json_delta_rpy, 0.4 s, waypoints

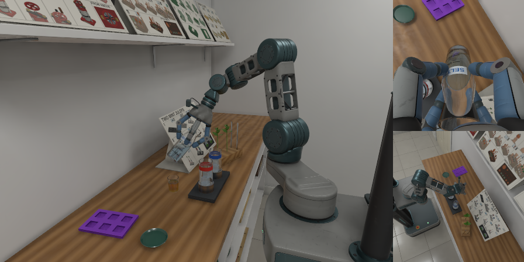R 514 -204 215, 41 36 -84, 32 -92 -24, 52, tips 0 -36 157, 36 0 157, 0 35 157, -34 0 157. Base. Camera 148 696 564, 32 -90 -31, -94 -33 -2

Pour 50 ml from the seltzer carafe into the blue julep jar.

{"arm": {"position": {"x": -30.1, "y": -42.3, "z": -14.0}, "rotation": {"roll": 10.8, "pitch": 0.4, "yaw": -14.0}, "grip": 0.23, "thumb": {"thumb_x": 0.0, "thumb_y": 25.7, "thumb_z": -11.3}, "index": {"index_x": -40.0, "index_y": 1.0, "index_z": -22.0}, "middle": {"middle_x": 1.0, "middle_y": -37.9, "middle_z": -20.9}, "ring": {"ring_x": 37.0, "ring_y": 1.0, "ring_z": -20.0}}}
